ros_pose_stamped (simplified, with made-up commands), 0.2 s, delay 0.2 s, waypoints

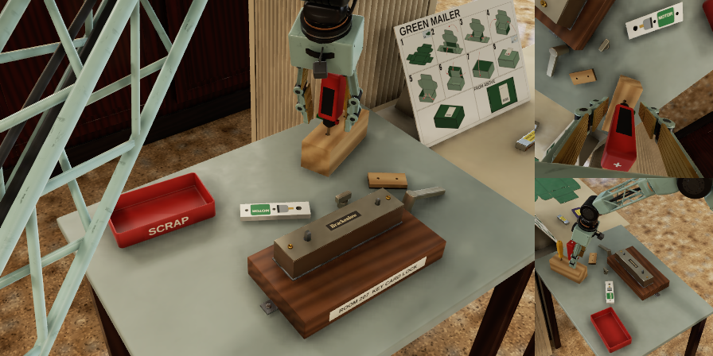R 890 622 131, 23 18 -96, -60 80 0, 76. Base. Camera 241 -161 778, 42 66 -63, 84 -54 0
pose: {position: {x: 0.8899, y: 0.6221, z: 0.1313}, orientation: {x: -0.311, y: 0.939, z: 0.049, w: 0.140}}
gripper: {position: 0.0761}
base: {forward: 0.0000, left: 0.0000, turn_left: 0.000}

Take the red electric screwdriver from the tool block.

pose: {position: {x: 0.9020, y: 0.6351, z: 0.1573}, orientation: {x: -0.211, y: 0.966, z: 0.032, w: 0.148}}
base: {forward: 0.0000, left: 0.0005, turn_left: 0.000}
